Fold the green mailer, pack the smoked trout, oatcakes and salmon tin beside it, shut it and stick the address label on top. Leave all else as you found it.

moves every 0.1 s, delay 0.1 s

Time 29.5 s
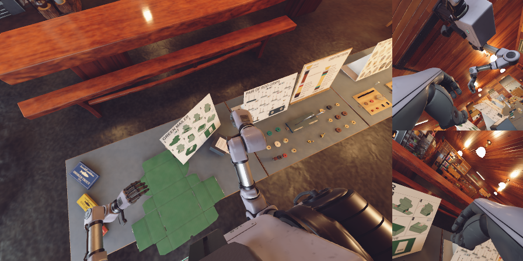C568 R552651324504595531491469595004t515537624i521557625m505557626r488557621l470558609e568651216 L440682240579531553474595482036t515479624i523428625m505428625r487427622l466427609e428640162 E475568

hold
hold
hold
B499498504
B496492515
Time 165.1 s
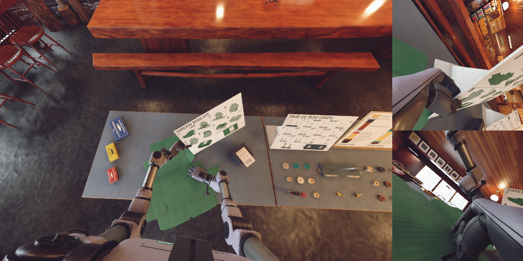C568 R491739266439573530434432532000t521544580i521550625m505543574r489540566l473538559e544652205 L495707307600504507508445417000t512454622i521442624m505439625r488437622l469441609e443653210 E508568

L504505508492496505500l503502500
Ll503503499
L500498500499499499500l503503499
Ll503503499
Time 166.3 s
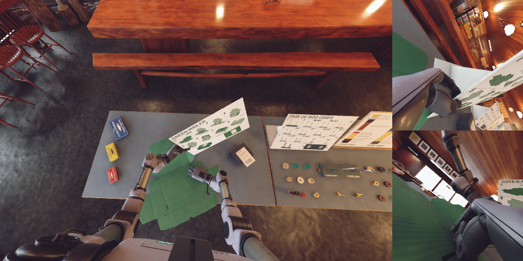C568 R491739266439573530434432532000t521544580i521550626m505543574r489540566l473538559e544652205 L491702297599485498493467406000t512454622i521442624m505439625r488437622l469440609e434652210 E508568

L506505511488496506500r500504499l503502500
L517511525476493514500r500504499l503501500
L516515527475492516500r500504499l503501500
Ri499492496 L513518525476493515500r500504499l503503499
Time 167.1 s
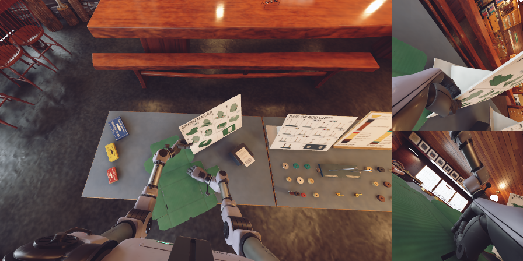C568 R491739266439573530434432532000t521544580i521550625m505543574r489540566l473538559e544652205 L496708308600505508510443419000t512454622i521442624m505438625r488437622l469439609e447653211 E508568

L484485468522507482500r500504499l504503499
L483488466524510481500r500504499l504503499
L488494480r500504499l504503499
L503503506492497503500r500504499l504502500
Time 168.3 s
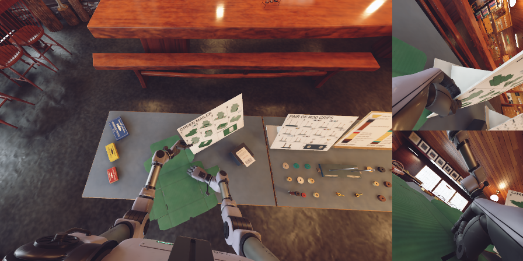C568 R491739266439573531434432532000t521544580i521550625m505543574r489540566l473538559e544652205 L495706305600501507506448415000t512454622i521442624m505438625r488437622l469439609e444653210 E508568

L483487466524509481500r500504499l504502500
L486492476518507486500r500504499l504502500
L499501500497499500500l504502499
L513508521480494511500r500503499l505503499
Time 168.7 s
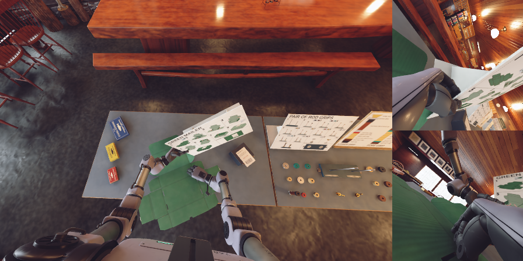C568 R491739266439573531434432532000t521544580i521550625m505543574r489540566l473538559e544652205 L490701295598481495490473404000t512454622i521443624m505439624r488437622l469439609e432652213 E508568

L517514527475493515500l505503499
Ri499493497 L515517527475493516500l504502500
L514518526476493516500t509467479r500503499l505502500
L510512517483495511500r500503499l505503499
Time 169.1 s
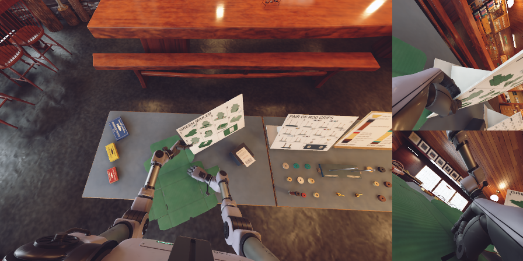C568 R491739266439573530434432532000t521544580i521550625m505543574r489540566l473538559e544652205 L497708308600506508510442419000t512454622i521442624m505438625r488437621l469439609e443653211 E508568

L504504507492497505500r500503499l505504499
Lr500503499l505504499
Lr500503499l505503499
Lr500503499l505504499
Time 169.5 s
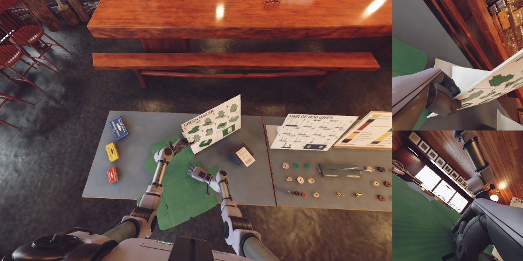C568 R491739266439573531434432532000t521544580i521550625m505543574r489540566l473538559e544652206 L498711311598515510517435426000t512454622i521442624m505439625r488437621l469439609e451652213 E508568

Ll505504499
Lr500503500l505504499
L499497498502500497500r500503500l505504499
L494490488510503491500r500503499l505504499
L488484478518505485500t511467479r500504499l505504499
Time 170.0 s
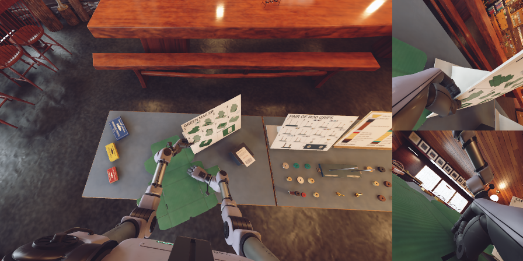C568 R491739266439573531434432532000t521544580i521550625m505543574r489540566l473538559e544651206 L498710310599511510515437423000t511454622i521442624m505438625r488437622l469439609e451652213 E508568

L485483473521506483500r500504499l505503499
L484485469522508483500r500503499l506503499
L483487467524510482500r500503499l506503499
L490494483512505491500r500503499l506503499
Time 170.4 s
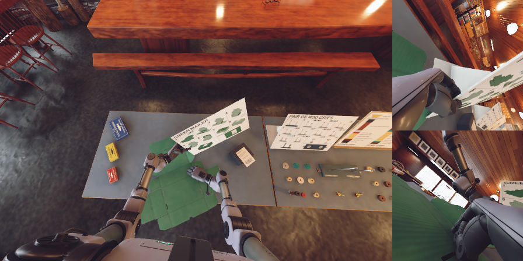C568 R491739266439573531434432532000t521544580i521550625m505543574r489540566l473538559e544652206 L492702298599486499494465407000t512454622i521442624m505438625r488437622l469439609e436652210 E508568

L504504509491497504500r500503500l506503499
L515512524477493512500r500502500l506503499
L515517527474493515500l506503499
L513519526475494516500r500504499l506502499
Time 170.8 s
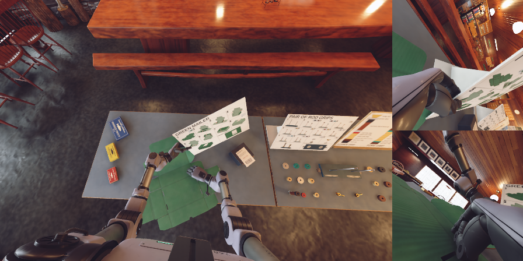C568 R491739266439573530434432532000t521544580i521550625m505543574r489540566l473538559e544652205 L495705303600494504501453412000t513454622i521442624m505439625r488437622l469439609e437652210 E508568

L510515520480495513500r500504499l506502499
L500500499498499500500r500504499l506502499
L490486480515503489500r500504499l506502499
L484481471522505484500m500509496r500504499l506502500
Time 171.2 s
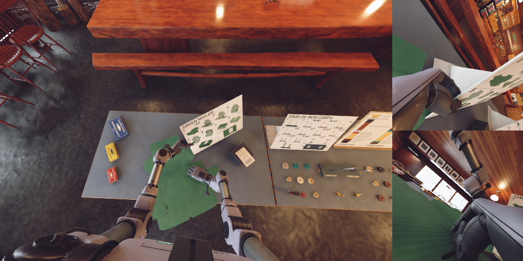C568 R491739266439573530434432532000t521544580i521551626m505543574r489540566l473538559e544652206 L497708307600503507508443418000t512454622i521442624m505438625r488437622l469439608e447653212 E508568

L484484467524508483500r500504499l506502500
L482487468524509483500r500504499l506502499
L492496488508503493500r500504499l506504499
L506506513487496507500r500503499l507503499
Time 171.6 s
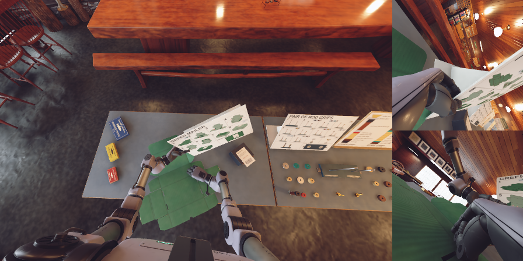C568 R491739266439573531434432532000t521544580i521550625m505543574r489540566l473538559e544651206 L491701295598481495490473404000t513454622i521442624m505439624r488437622l469439609e433652212 E508568

L516512526476493514500m500508497r500503499l506503499
L515517528475493516500r500503499l507503499
L513519528475494516500r500503499l507503499
L508512517483496510500r500503499l507503499
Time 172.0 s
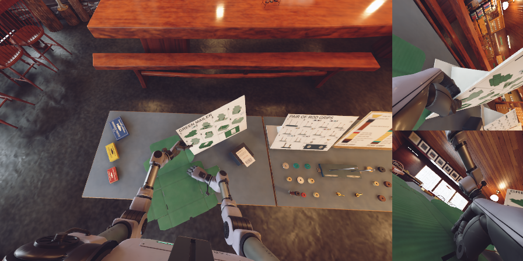C568 R491739266439573531434432532000t521544580i521550625m505543574r489540566l473538559e544651206 L497708307600502506507444417000t513454622i521442624m505439624r488437622l469439609e442653211 E508568

L497496494503500497500t509467479r500503499l507503499
Ri499491496 L488483477518503488500r500503499l507503499
L484481470523505484500r500503499l507503499
L484485468524508483500r500503499l507503499
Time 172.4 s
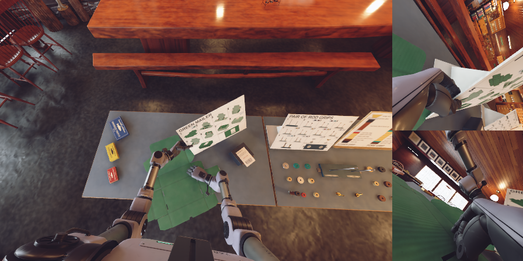C568 R491739266439573531434432532000t521544580i521551626m505543574r489540566l473538559e544652206 L496706305600499506505448415000t512454622i521442624m505439625r488437622l469439609e442653210 E508568

L484488472522508485500r500503499l507503499
L494497493504502496500r499503500l507503499
L509507518484495508500r499502500l507503499
L516513528475493514500r499503500l507503499
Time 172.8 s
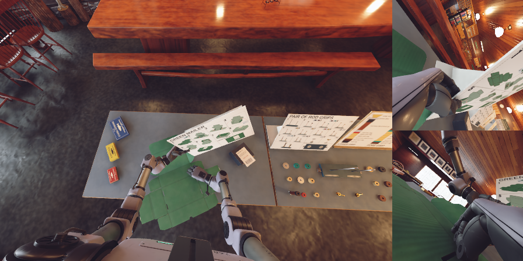C568 R491739266439573531434432532000t521544580i521550625m505543574r489540566l473538559e544652206 L492702297599485498493466406000t512454622i521442624m505439624r488437622l469439609e433652212 E508568

L514516528475494516500r500504499l508504499
Ri499491496 L513518528475494516500r500504499l508503499
L507509514487496508500r500504499l508504499
L495492491507501495500r500504499l508504499
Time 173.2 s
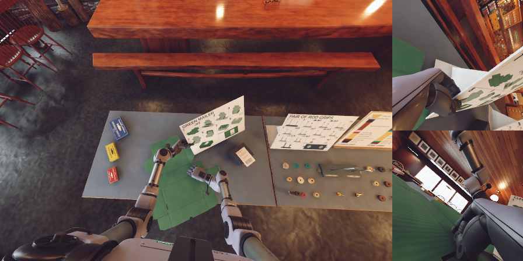C568 R491739266439573531434432532000t521544580i521551626m505543574r489540566l473538559e544651206 L499710310599508508511437423000t511454622i521442624m505439625r488437622l469438609e447653213 E508568

L485481476520504486500r500504499l508504499
L484481469523506483500r500505499l508505498
Ri499491496 L484485468524508483500r500504499l508505498
Ri499491496 L485490475519506486500r500504499l508504499
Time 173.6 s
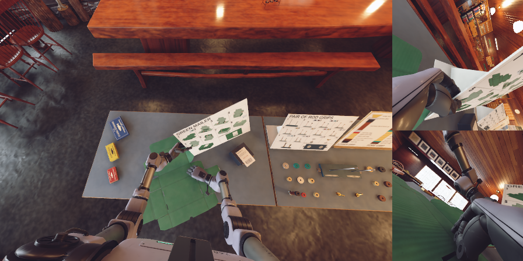C568 R491739266439573531434432532000t521544580i521550626m505543574r489540566l473538559e544652206 L494703299599488500496461408000t512453622i522441624m505439624r488438622l469441608e438652210 E508568

L497499500500500499500t509468479i498519492l507499500
Ri499491496 L510509520482495510500r499502500l507499500
Ri499491496 L516514528476493514500r499502500l507501499
L514517529476493516500t508469480i498520491r499502500l507501499
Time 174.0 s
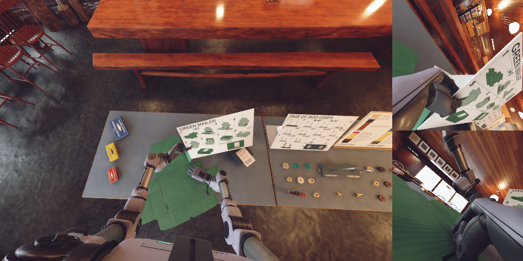C568 R491739266439573531434432532000t521544580i521550625m505543574r489540566l473538559e544651206 L495704301600492502498455411000t514452621i522440625m505440624r488440622l470443608e436652211 E508568

L513518527477494516500t507470481m500507498r500506498l499498501
L509513517485496511500
L504507506493498505500i498518492r501507497l500502500
hold
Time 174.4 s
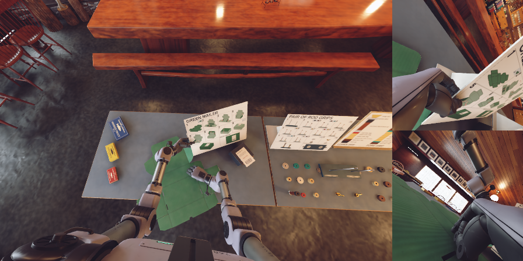C568 R491739266439573531434432532000t521544580i521551626m505543574r489540566l473538559e544651206 L499710312599512509515434426000t514453622i521442624m505440625r488439622l469440609e451652214 E508568

Li499516493m500506497l501505499
L499502498500500500500
Ri499490496 L506506499504498499500
L516511500508494497500
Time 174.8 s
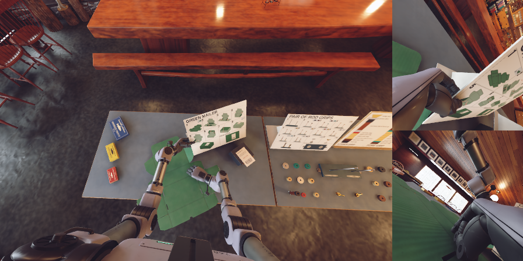C568 R491739266439573531434432532000t521544580i521550626m505543574r489540566l473538559e544651206 L500711312599512510516435425000t514454622i521442624m505440624r488440622l469440609e452652214 E508568

L522509503507494497500
L522505507504495497500
L521503510502496496500
L521502510502496497500t506468480r500505498l502503499
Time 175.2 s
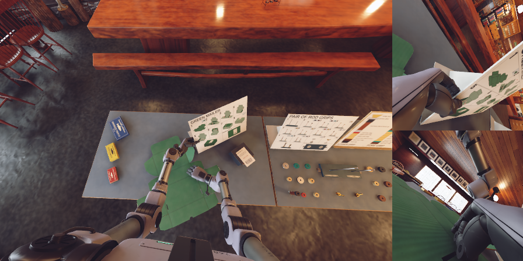C568 R491739266439573531434432532000t521544580i521550625m505543574r489540566l473538559e544651206 L508713315598507519519442421000t514454622i521442624m505440624r488440621l470442609e456652217 E508568

L520502510502496497500
L520502509502497497500l502502499
L514502506501498498500m500505499l502501500
Li499517493r500504499l502501500
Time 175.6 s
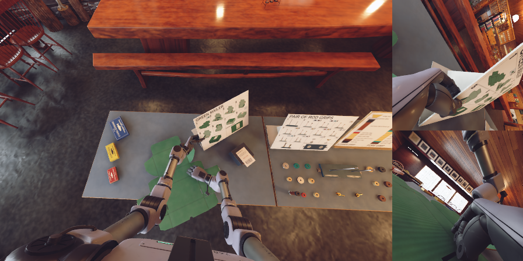C568 R491739266439573531434432532000t521544580i521550625m505543574r489540566l473538559e544652206 L517713320597502524521445419000t513454622i521441624m505440624r488441621l470443608e460651223 E508568

Ll502500500
Lm500505498l502502500
Ll502502500
R502508495 Ll502502500
R502508493 Ll502502499 B501502498
R503508492500499498500 Lt506468480l502501499 B503504496
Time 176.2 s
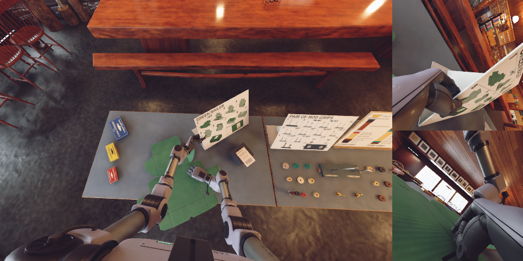C568 R491739266439573531434432532000t521544580i521550625m505543574r489540566l473538559e544652206 L517713320597502524521445419000t513454622i521441624m505440624r488440621l470443609e461650225 E508568

R503508490 Lr500503499l502501499 B504505495
R504508489499499498500 Ll502502499 B505506494
R504508488499498498500 Lt505468480l502502500 B506507492
R505508487 L499502499500500499500m500504499l502501500 B507508491
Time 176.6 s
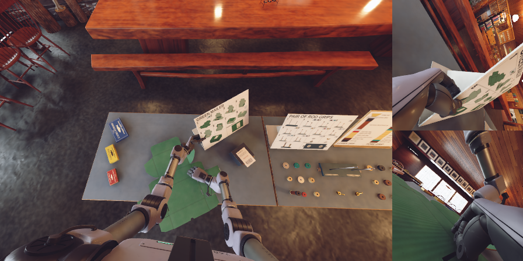C568 R492739265439573530434432531000t521544580i521550625m505543574r489540566l473538559e544652204 L518713320597502524521445419000t513454622i521442624m505440624r488441621l470443609e461650225 E508568

R506508486500498498500 Ll502501500 B507510490
R506508485500497498500 Ll503502499 B508511489
R506508485499497498500 Ll503502499 B509511488
R507508484499497498500 Ll503502499 B509511488
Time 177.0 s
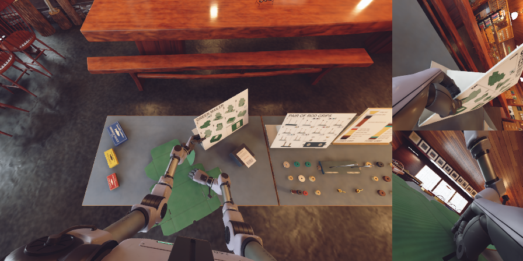C568 R494739260438573528433432529000t521544580i521550625m505543574r489540566l473538559e545652201 L518713320597501524521445419000t513454622i521442624m505440624r488441621l470444609e461650225 E508568

R507508484499497498500 Ll503502499 B509512487
R507508483499497498500 Ll503502500 B510513487
R508508483500497498500 Ll503501500 B510513487
R508508483500497499500 Li499517492l503502499 B510512487
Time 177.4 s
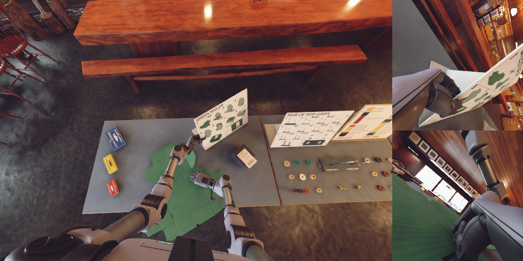C568 R496739255437573525432432527000t521544580i521550625m505543574r489540566l473538559e546652197 L518713320597501525521445419000t513454622i521442624m505440624r488441621l470444609e461650225 E508568

R507508483499497499500 Ll503501499 B510512487
R507508484499497498500 Lr500502500l503501499 B510512487
R507508485 Ll503502499 B509511488
R507508486499498498500 Ll503502499 B508510489
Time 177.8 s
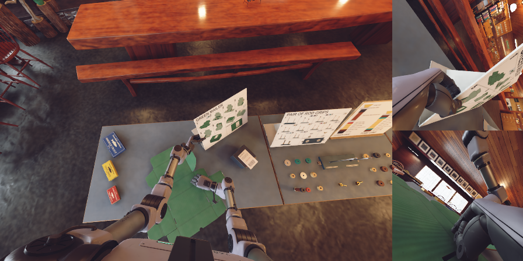C568 R498739250436573523431432524000t521544580i521550625m505543574r489540566l473538559e547652194 L518714320597501525521445419000t513454622i521442624m505440624r488441621l470444609e461650225 E508568

R507508487500497498500 Lr500503499l503501500 B507510490
R506508488 Ll503501500 B507509491
R506508488499498498500 Ll503501500 B506507492
R505508490 Ll503501499 B505506493
